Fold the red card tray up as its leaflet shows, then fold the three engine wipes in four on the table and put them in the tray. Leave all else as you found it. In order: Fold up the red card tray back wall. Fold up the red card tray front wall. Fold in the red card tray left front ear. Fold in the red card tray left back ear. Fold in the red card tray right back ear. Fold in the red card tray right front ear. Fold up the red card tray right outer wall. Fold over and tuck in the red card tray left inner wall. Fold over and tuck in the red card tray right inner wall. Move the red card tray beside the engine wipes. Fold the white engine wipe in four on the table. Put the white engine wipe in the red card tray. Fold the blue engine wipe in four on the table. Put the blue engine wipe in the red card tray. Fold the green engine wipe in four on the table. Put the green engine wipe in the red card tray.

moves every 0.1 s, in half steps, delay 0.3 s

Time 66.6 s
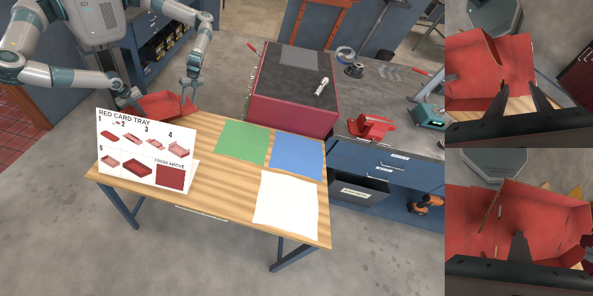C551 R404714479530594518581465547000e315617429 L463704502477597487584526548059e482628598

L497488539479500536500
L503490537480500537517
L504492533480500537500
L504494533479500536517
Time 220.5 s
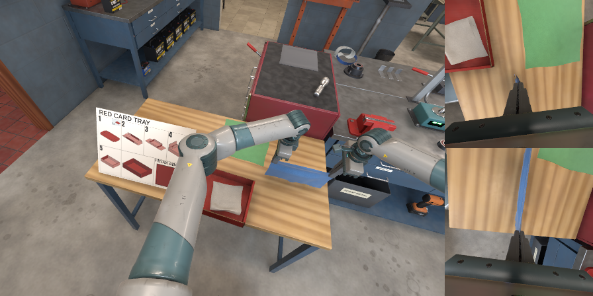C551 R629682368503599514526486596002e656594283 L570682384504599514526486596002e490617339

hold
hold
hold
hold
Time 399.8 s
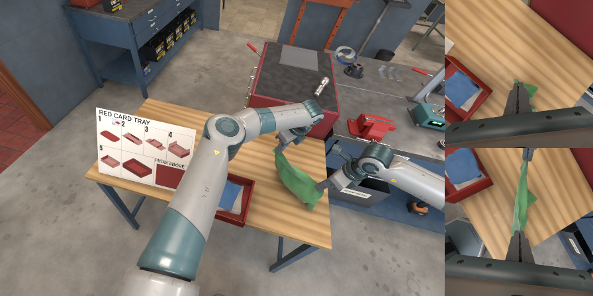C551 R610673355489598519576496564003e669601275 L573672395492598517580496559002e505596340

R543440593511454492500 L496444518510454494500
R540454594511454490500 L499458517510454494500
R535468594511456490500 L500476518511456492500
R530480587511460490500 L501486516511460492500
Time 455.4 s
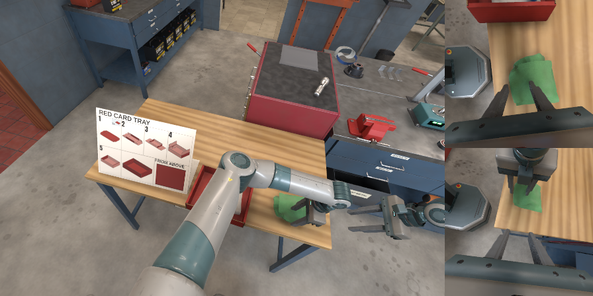C551 R636690324460589521526489596052e693604234 L589711334484598509520494598056e516629333

L496508498
L496504498
hold
hold
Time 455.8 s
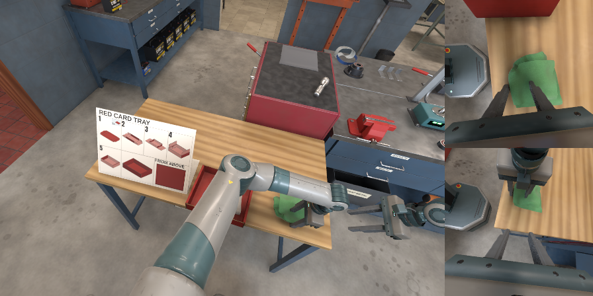C551 R636690324460589521526489596052e693604234 L590714334485598509520494598056e516630333

L498504499500500500494
L497504501500500500488
L498504504
L497502505502500501493
R498498499
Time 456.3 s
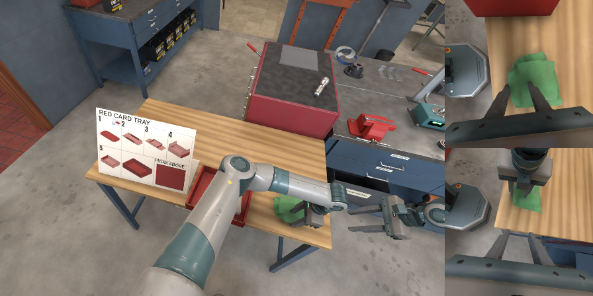C551 R636690324460589521526489596052e693604234 L590714334485598509520495598044e516630333

L497502505503500499494
hold
L497502505501500498493
L499502506
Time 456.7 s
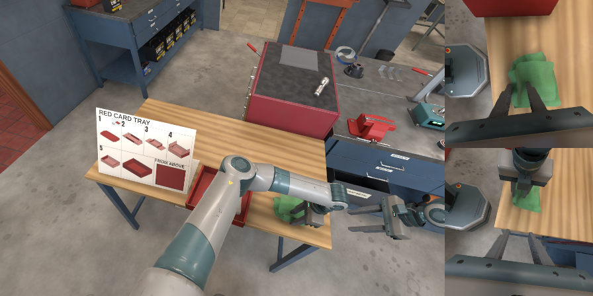C551 R636690324460589521526489596052e693604234 L590714334485598509521494598032e517630333

L499502506
hold
L497502501
hold
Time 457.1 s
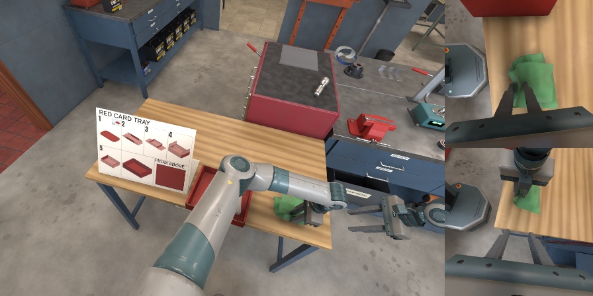C551 R636690324460589521526489596052e693604234 L590714335485598509521494598025e516630333

hold
L497502501499500502494
L497502501499500502490
L497502501
L497502501500500500494
L498502504
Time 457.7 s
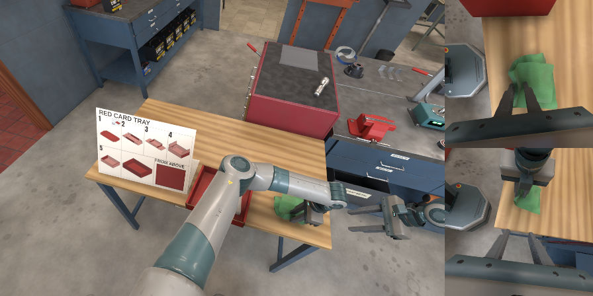C551 R636690324460589521526489596052e693604234 L590714336485598509520494598015e517630333

L498504504500500500495
L498502504500500500495
hold
hold
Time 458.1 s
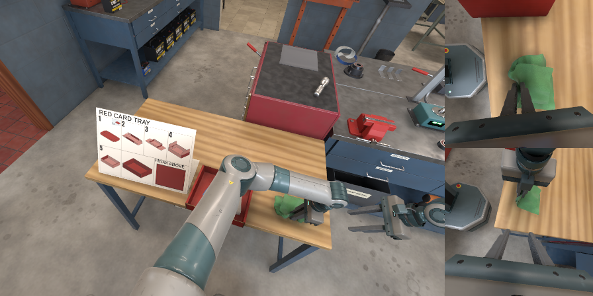C551 R636690324460589521526489596052e693604234 L590714336485598509520494598003e517630332

hold
L497500501
L497498501
L497494501
L496492498
hold
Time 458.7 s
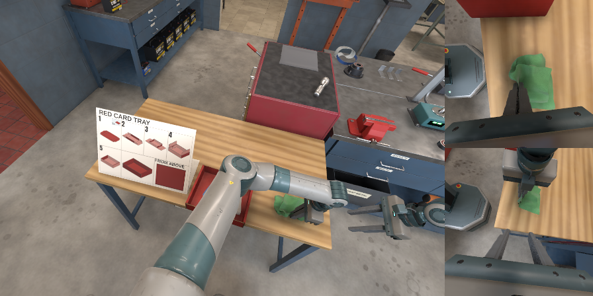C551 R636690324460589521526489596052e693604234 L590714337485598509521494598003e517630332

hold
hold
hold
hold
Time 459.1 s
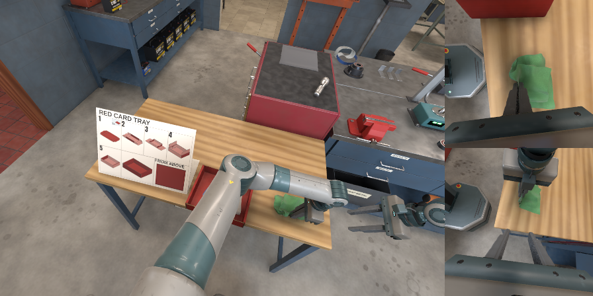C551 R636690324460589521526489596052e693604234 L590713337485598509520494598003e517630333

hold
hold
L496498498
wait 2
L496482503
L497462507e502474505
L497438516503500499500
L497428521
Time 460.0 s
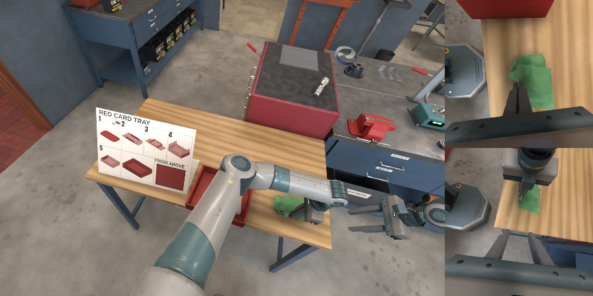C551 R636690324460589521526489596052e693604234 L590713337485598509520494598003e517629333

L497446516503500499500
hold
L497490501
hold
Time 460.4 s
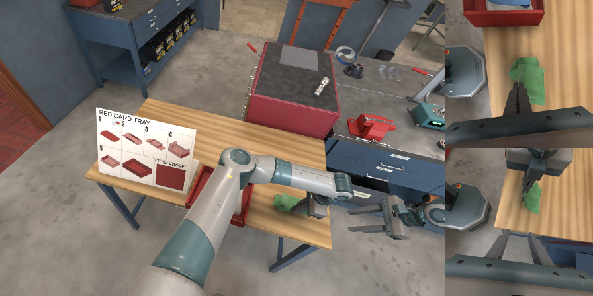C551 R636690324460589521526489596052e693604234 L590702340485598511521493598003e516622335

hold
hold
L492470516503500499500
L487444536
L481424555505500498500
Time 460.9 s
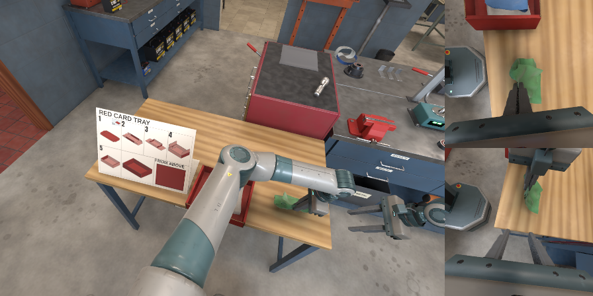C551 R636690324460589521526489596052e693604234 L590701340485598511520492598003e516622335

L474426561504502500500
L467430566504504500500
L461438570
L453444571503504499500e462462515
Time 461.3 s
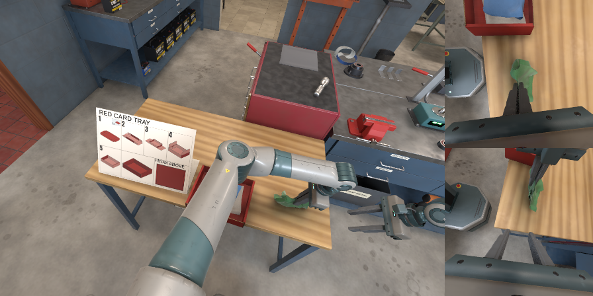C551 R636690324460589521526489596052e693604234 L588693347486598513521490597003e512616337

L446452572504504500500e457462515
L440458571
L433468568504502500500
L427472565503502499500
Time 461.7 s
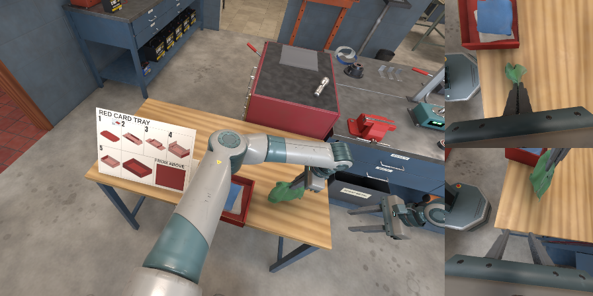C551 R636690324460589521526489596052e693604234 L582682359486598515523489597003e505608340

L423480561503504499500
L419484559
L415488555502504501500
L412492551
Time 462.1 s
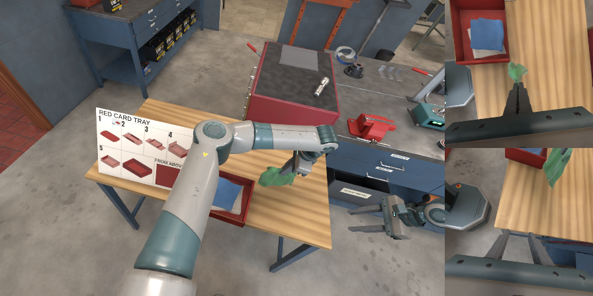C551 R636690324460589521526489596052e693604234 L571677371487598517524487596003e494605343

L410498546499504502500e436498505
L408502541e430496503
L407506538
L404512530500502500500
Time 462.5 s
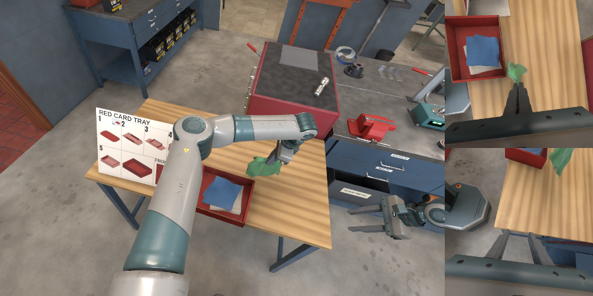C551 R636690324460589521526489596052e693604234 L556675381487598518526486595003e482605344

L403516523
L404524508
L411526496
L438520491
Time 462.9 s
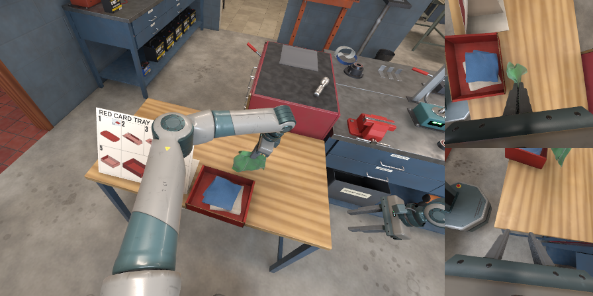C551 R636690324460589521526489596052e693605234 L541677387487598517528487595003e468605344

L467510491
hold
hold
hold
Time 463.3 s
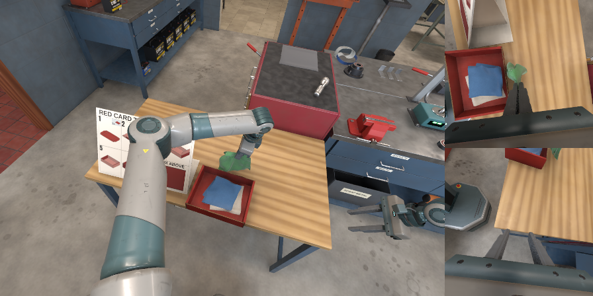C551 R635690324460589521526489596052e693605234 L527681387487598518528487595003e457607343

hold
hold
hold
hold
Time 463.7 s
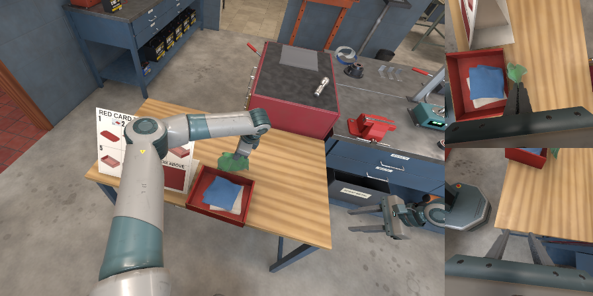C551 R636690324460589521526489596052e693605234 L527681387487598517528487595003e457607343

hold
hold
hold
hold
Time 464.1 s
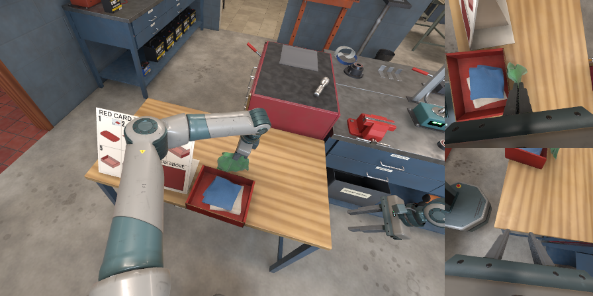C551 R636690324460589521526489596052e693605234 L527681387487598517528487595003e457607343

L493508472504500500500
L488520446508500497500e472508494
Re498498510 L483532423511500496500
L482536416511500496500e459520489
